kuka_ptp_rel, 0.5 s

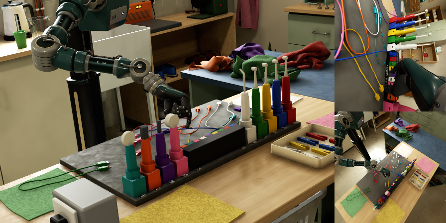R joints 15 68 -32 98 30 -36 -1, 558 -430 92, 31 -50 -81, 87 50 2, 13, tips 15 27 125, 15 67 126, 6 43 74, -10 40 66, -21 39 60. Torso joints 780. Base. Camera 1228 -1849 710, -42 84 -34, 90 42 -8

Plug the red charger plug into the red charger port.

PTP_REL {A1 -14.11, A2 4.00, A3 9.47, A4 6.61, A5 -11.96, A6 -13.07, A7 25.07}
GRIP(12.9)
